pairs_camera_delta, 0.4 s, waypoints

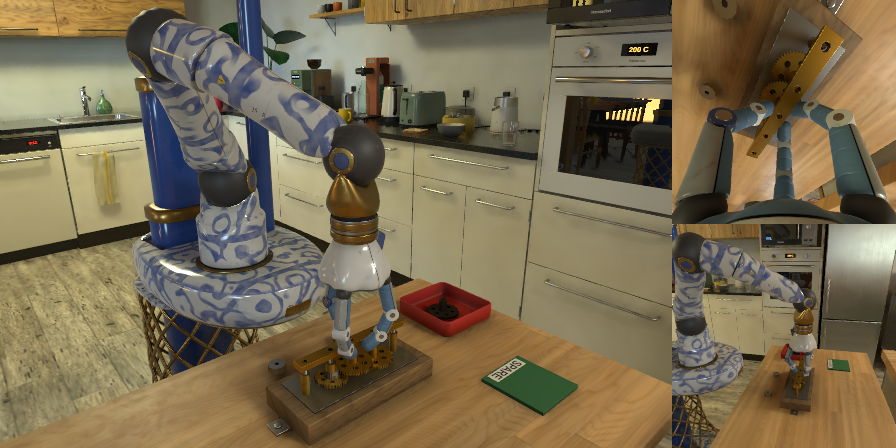R 26 158 662, 2 95 31, 61 24 -76, 21, tips 0 -21 147, 15 8 145, -15 9 146. Base. Camera 1288, -2 -95 -31

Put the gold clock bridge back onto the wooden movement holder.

position x=+0 y=+8 z=+3 grip=-15 thumb thumb_x=+0 thumb_y=+8 thumb_z=-3 index index_x=+0 index_y=-5 index_z=-1 middle middle_x=+1 middle_y=-5 middle_z=-1 | base forward=+0 left=+0 turn_left=+0.0
